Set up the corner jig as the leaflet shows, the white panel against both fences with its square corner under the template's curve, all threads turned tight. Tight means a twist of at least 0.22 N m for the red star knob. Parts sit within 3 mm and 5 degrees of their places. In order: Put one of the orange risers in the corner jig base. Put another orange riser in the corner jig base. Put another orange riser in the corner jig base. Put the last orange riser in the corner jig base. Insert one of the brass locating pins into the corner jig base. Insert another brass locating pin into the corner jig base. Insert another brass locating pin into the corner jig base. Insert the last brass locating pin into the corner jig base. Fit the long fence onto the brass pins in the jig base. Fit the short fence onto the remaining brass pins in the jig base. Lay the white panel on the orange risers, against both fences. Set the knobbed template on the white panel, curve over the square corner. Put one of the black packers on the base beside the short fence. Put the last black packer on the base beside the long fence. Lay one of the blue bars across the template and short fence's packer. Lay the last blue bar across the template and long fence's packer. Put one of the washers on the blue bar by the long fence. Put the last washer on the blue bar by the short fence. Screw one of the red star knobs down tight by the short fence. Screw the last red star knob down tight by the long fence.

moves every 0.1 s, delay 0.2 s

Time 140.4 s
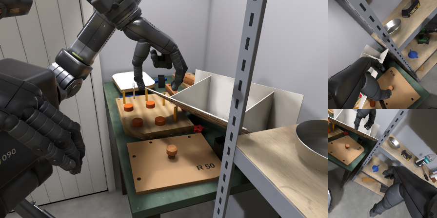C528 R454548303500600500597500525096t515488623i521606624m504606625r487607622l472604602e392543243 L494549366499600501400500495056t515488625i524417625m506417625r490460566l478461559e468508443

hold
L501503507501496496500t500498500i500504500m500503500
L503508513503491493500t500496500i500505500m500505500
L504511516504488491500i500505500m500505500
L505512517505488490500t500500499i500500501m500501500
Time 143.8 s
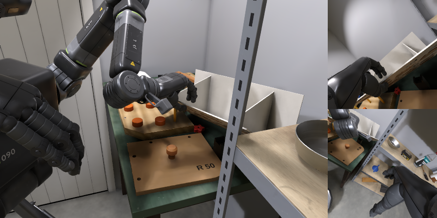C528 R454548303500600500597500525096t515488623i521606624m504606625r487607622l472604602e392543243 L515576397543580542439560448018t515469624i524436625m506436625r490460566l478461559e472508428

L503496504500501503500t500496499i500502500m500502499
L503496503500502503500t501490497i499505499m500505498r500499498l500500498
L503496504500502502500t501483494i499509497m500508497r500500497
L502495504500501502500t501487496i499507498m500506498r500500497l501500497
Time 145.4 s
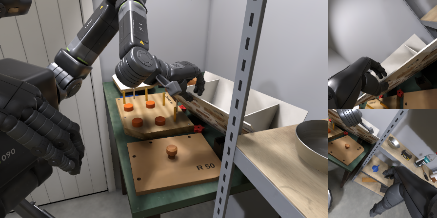C528 R454548303500600500597500525096t515488623i521606624m504606625r487607622l472604602e392543243 L520571401534585539428551453014t515468625i524439625m506438625r490460566l478461559e470508440

hold
Lt500499499
hold
L499499501
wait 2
L502496503499500501500
L507493506498500502500t499500500
L510490509497500503500
L512488510497500503500e500506517
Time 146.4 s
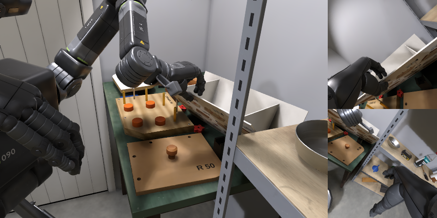C528 R454548303500600500597500525096t515488623i521606624m504606625r487607622l472604602e392543243 L520570401534586539427550453014t515467624i524439625m506438625r490460566l478461559e470508441

L514487511497500504500e503511519
L516487513497500505500e502510518
L517486513497500505500e500507516
L517486513497500504500e502509515
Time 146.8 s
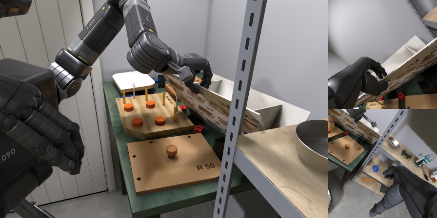C528 R454548303500600500597500525096t515488623i521606624m504606625r487607622l472604602e392543243 L525566405529589535425544451014t515468624i524439625m506438625r490460566l478461559e470511448

L518488513497500504500e506513514
L519489514496500505500e505512512
L519490514496500505500t501500500
L518491514497500504500
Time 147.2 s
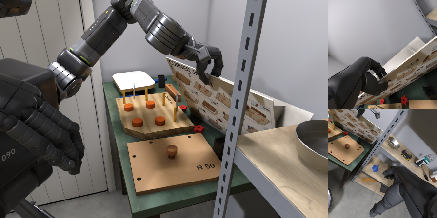C528 R454548303500600500597500525096t515488623i521606624m504606625r487607622l472604602e392543243 L533561410522592531422536449014t514468624i524439625m506438625r490460566l478461559e471515454

L519492514497500504500
L519492513497500504500
L519493514497500504500e507512505
L519494514497500504500
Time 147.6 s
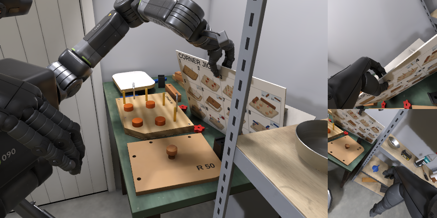C528 R455548303500600500597500525096t515488623i521606624m504606625r487607622l472604602e392543243 L542557415515595526419527447014t515468624i524439625m506438625r490460566l478461559e472518457

L520496515497500504500
L519495514497500504500
L519497514497500504500
L519498514497500503500
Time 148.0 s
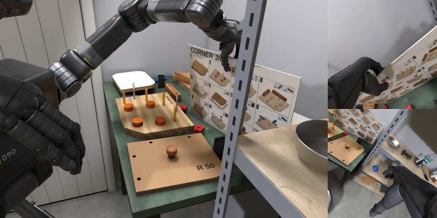C528 R455548303500600500597500525096t515488623i521606624m504606625r487607622l472604602e392543243 L551555421508597522418519446014t515468624i524439625m506438625r490460566l478461559e475522458

L519499514497500503500
L518499513497501503500
L516499511498501503500
L513500510498500503500
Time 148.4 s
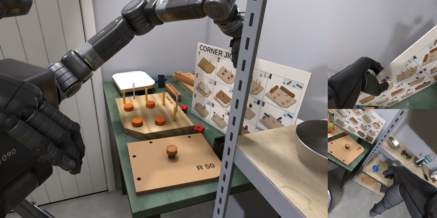C528 R455548303500600500597500525096t515488623i521606624m504606625r487607622l472604602e392543243 L559555427502598518417511445014t515468624i524439625m506438625r490460566l478461559e478524456

L511500508498500502500
L508500507499500501500
L504500504
L500499501500500500500
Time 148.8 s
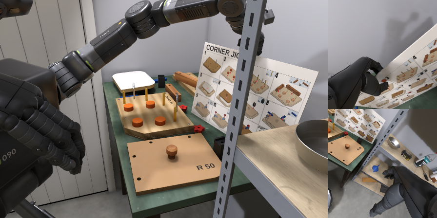C528 R455548303500600500597500525096t515488623i521606624m504606625r487607622l472604602e392543243 L566555431497599514416505446014t515468624i524439625m506438625r490460566l478461559e481527453

hold
hold
hold
L499499500
L499499499
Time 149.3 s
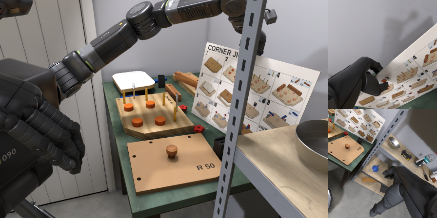C528 R455548303500600500597500525096t515488623i521606624m504606625r487607622l472604602e392543243 L567555432496599514416504446014t515468624i524439625m506438625r490460566l478461559e482527452

hold
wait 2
L499498500499500501500t500496500i500505500m500505500
L500498501499500502500
L501499501499500502500t500496500i500505500m500505500
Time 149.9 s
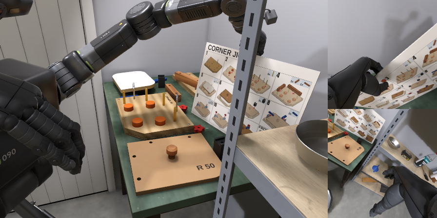C528 R455548303500600500597500525096t515488623i521606624m504606625r487607622l472604602e392543243 L567556432496599514416504446014t515467624i524439625m506438625r490460566l478461559e482527452

L500499501498500502500t500496500i500506500m500506500
L500499501498500502500i500506500m500506500
L500499502499500502500t500496500i500506499m500506499
L500499501499500502500t500499500i499502499m500501499
